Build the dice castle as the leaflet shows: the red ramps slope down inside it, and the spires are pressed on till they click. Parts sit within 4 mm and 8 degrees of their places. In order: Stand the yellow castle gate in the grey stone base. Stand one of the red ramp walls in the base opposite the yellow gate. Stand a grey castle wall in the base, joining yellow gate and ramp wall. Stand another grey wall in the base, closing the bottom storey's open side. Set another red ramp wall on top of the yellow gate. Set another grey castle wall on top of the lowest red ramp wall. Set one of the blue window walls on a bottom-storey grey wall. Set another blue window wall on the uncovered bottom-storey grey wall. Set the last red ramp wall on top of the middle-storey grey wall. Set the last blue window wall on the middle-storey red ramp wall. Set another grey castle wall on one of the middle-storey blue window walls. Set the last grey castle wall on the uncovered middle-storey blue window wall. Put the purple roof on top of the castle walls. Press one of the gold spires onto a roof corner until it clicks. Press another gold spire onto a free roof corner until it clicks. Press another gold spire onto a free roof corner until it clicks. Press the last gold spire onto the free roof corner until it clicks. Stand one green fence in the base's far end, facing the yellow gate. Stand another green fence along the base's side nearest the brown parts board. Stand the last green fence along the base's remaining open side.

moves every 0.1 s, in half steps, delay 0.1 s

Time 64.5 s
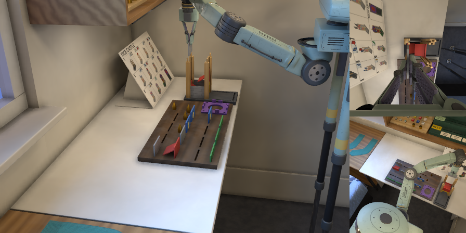C525 R514617710502600506597500477004e549585628

hold
hold
hold
hold
R500520500
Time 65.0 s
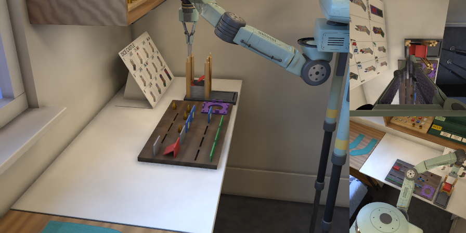C525 R514617711502600507597500477004e549585629

R500538500
R498538496
R499528494
R500516500495500503500
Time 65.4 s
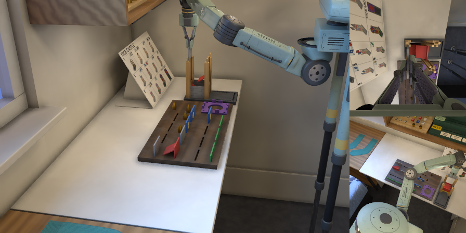C525 R514623711502600506597500477004e548588628

R501512506487500505500
R501506506488500502500
hold
hold
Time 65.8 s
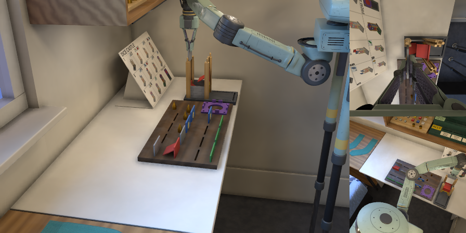C525 R514626712500600500597500477004e548588631

hold
R500518500
R500540500
R500564500
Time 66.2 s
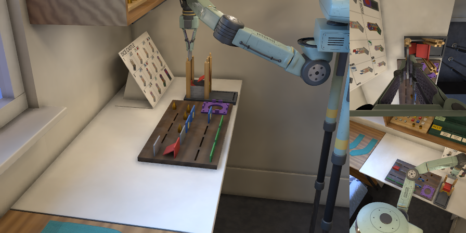C525 R514627711500600500597500477004e548588631

R500578500
R500586500
R500582500
R500566500
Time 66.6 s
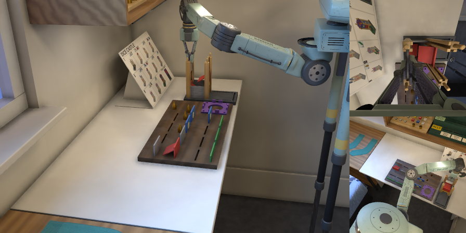C525 R514643712500600500597500477004e545595628

R500548500
R500524500
hold
hold
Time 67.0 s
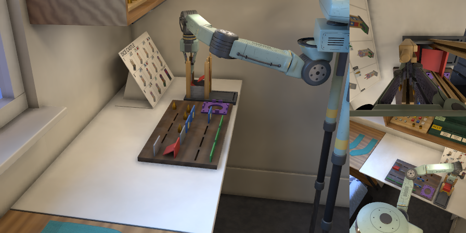C525 R514654712500600500597500477004e543600626

R500500500500500500510
R500500500500500500508
hold
hold
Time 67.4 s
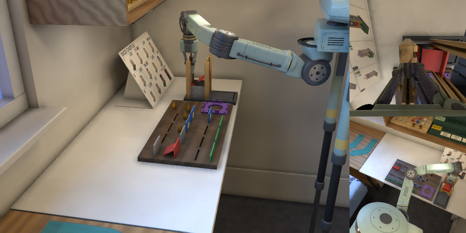C525 R514654711500600500597500477013e543600626

R500496500
R500476500
R501452502
R501426502
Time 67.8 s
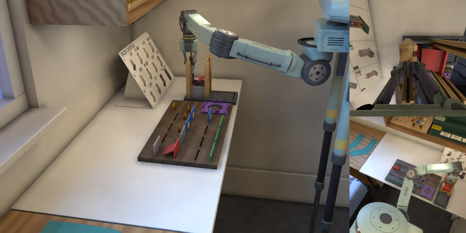C525 R514652711500600500597500477014e543599626

R500408500
R500406496
R502416486
R503444458
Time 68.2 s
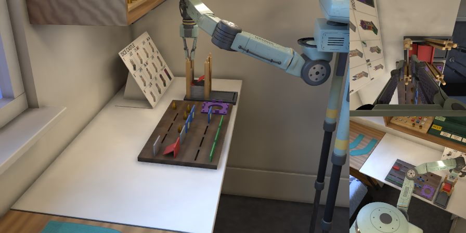C525 R514634711500600500597500477014e546591629

R503470427
R502500407
R502524402
R500552412
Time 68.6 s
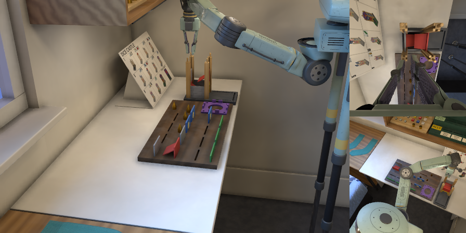C525 R514626698500600500597500477014e548587617

R498570427
R497580429
R497578429
R496568423
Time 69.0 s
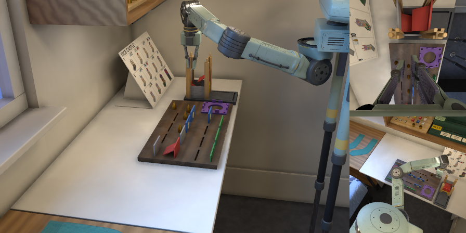C525 R514640681500600500597500477014e549593598

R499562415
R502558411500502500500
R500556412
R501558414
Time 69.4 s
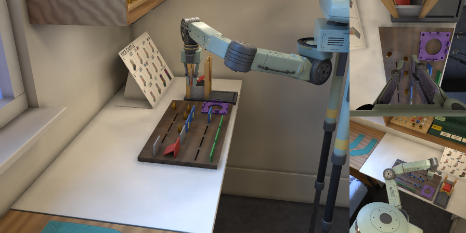C525 R514654663500600500597500477014e553600582

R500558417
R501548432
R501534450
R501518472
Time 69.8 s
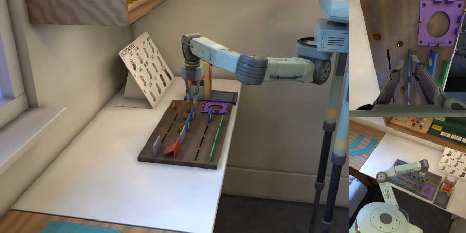C525 R513665646500600501597500476014e560607568

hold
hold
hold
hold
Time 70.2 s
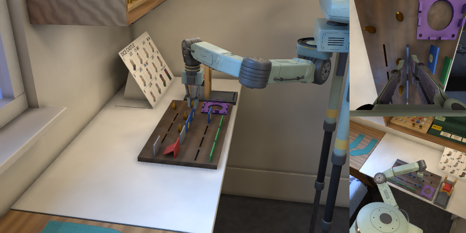C525 R514668643500600500597500476014e562608566

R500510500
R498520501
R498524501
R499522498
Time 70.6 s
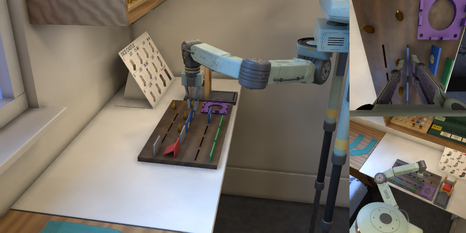C525 R513670643500600500597500476014e562609566

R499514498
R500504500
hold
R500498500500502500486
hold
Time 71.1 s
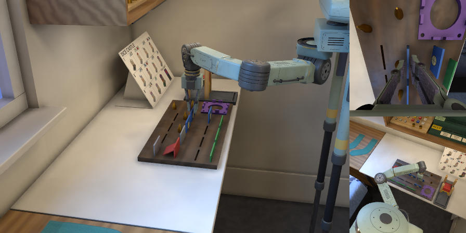C525 R513673643500600500597500476014e562610566

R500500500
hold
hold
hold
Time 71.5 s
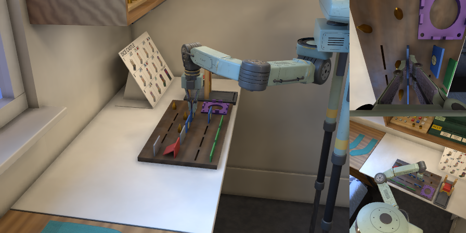C525 R513673643500600500597500476005e562610566

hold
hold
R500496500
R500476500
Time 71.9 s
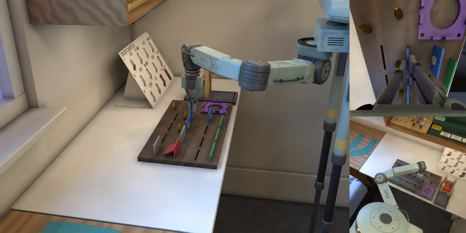C525 R513673643500600500597500476004e562610566

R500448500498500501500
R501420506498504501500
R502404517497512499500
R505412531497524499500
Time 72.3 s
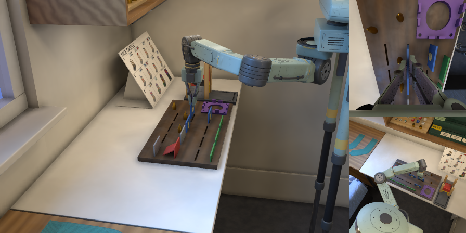C525 R513662643499600500597501474004e562605567

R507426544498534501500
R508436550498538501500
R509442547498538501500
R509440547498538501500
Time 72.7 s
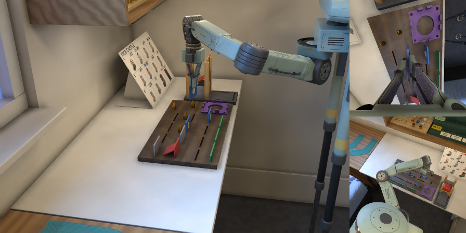C525 R515646651499600498589500454004e559598574

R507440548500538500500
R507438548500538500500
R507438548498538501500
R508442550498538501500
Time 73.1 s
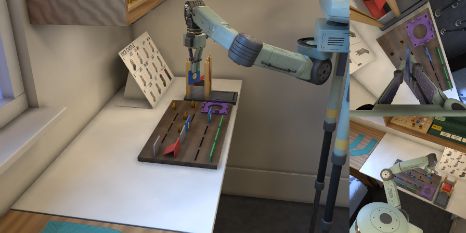C525 R517633661498600498572500431004e556593583

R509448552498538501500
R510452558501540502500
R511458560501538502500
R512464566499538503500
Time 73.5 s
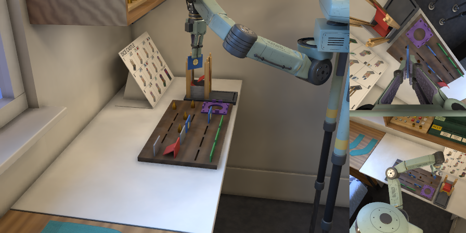C525 R518621673497600498550500413004e553588594

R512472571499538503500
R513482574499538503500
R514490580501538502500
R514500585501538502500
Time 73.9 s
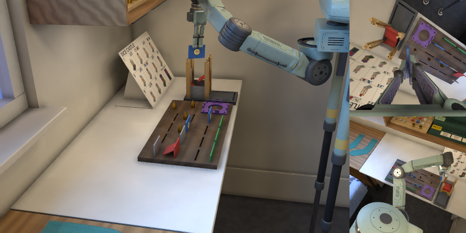C525 R521615687495600499523500403004e550586608

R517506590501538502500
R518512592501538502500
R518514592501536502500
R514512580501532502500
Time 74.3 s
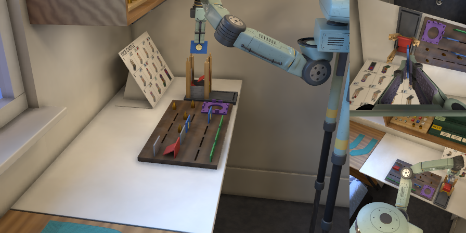C525 R525615706494600500495500400004e548587624

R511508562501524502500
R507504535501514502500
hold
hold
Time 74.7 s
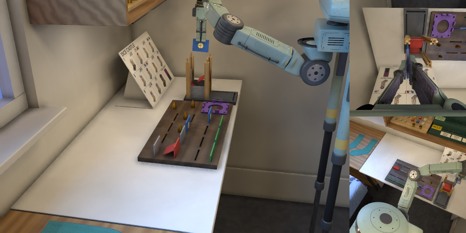C525 R528617720493600501477499403004e548588636

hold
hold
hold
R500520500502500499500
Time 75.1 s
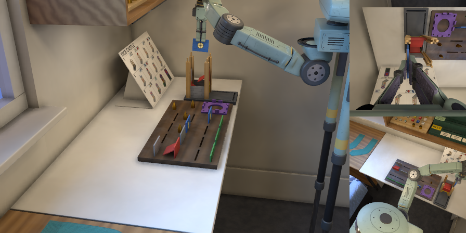C525 R528617720493600501477500403004e548588636

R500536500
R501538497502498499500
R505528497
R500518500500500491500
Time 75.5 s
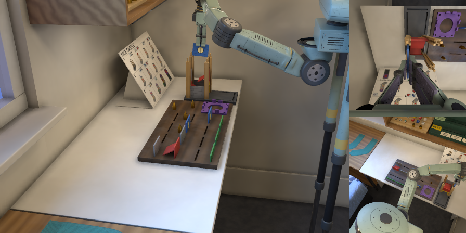C525 R528624719493600503478501402004e547591634

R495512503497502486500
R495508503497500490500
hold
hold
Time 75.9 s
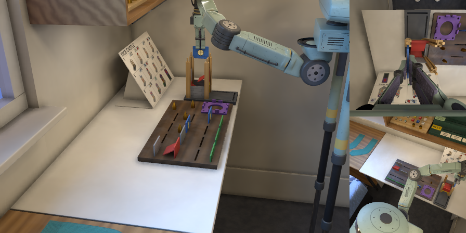C525 R527626720500600501478501403004e546594635

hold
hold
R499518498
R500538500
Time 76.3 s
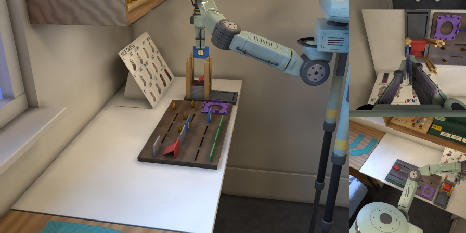C525 R527626720500600501478501403004e546594635

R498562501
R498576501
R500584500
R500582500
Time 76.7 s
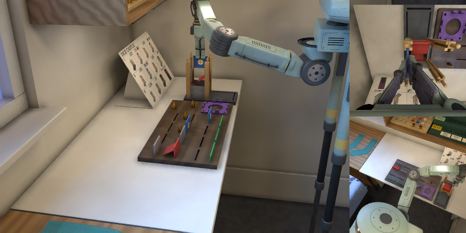C525 R527640720500600501478501403004e544599633

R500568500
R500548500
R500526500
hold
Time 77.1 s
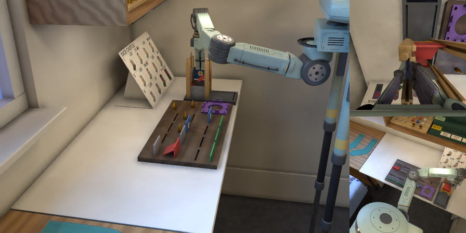C525 R527653720500600501478501403004e542606631

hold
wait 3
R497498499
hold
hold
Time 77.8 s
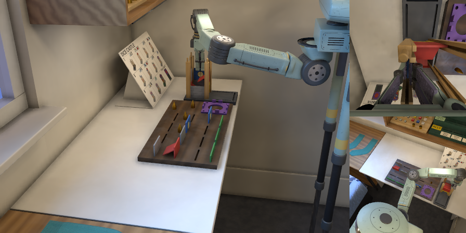C525 R527653720500600501478501403004e541607631

R500500500500500500500
hold
R500500500500500500510
R500500500500500500508
hold
R500500500
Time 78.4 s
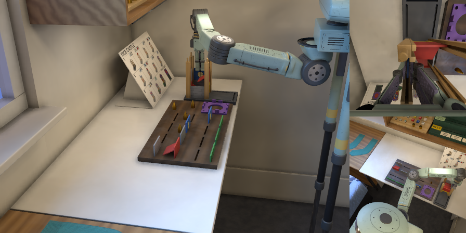C525 R527653720500600501478501403011e541607631

R500496500
R500474500
R500448500
R500420500
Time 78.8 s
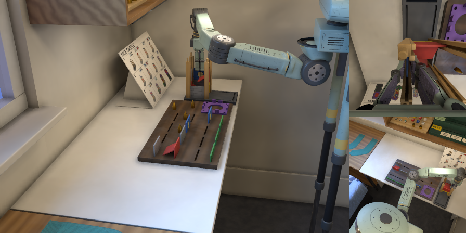C525 R527651720500600501478501403014e542606631

R499402498
R503404492500496500500
R502416481498490501500
R503444458498478501500
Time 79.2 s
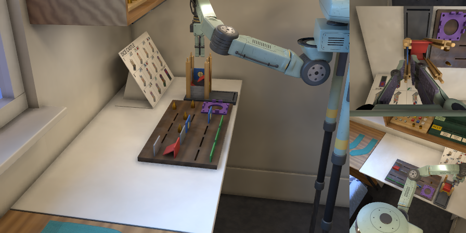C525 R527633719500600502479502402014e544597633

R503472440500466500500
R505494430500462500500
R504502428499462498500
R504508428499462498500
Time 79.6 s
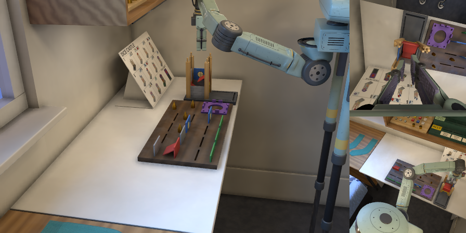C525 R527625708499600501500501400014e546592623

R504510428499460498500
R506514429499460498500
R505518432500462500500
R505524430499462498500
